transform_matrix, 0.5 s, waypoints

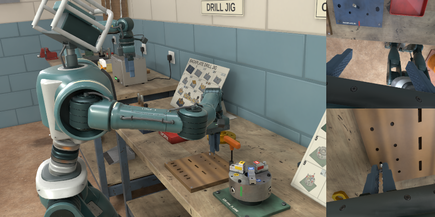R 505 -83 58, 0 0 -100, -99 -16 0, 9. L 269 318 312, 0 0 -100, 0 -100 0, 110. Base. Camera 48 -1234 628, 22 93 -31, 97 -25 -7
right matrix: 0.156 -0.988 -0.002 0.505 -0.988 -0.156 0.001 -0.083 -0.001 0.002 -1.000 0.058; gripper: 0.009
left matrix: 1.000 0.002 0.001 0.269 0.002 -1.000 -0.002 0.318 0.001 0.002 -1.000 0.312; gripper: 0.110
base: 0.000 0.000 0.000

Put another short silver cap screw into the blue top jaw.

right matrix: 0.047 -0.999 -0.001 0.499 -0.999 -0.047 -0.003 -0.156 0.003 0.001 -1.000 0.179; gripper: 0.000
